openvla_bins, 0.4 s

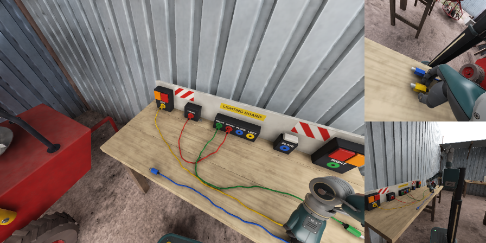R 408 394 461, 20 64 74, -59 68 -42, 25, tips 15 26 124, 24 66 125, 6 66 124, -10 40 66, -22 39 59. Base. Camera 622, 0 -70 -71

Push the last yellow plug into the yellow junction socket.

128 129 129 128 128 128 44 128 130 128 128 125 128 128 126 128 128 128 128 128 128 128 128 128 128
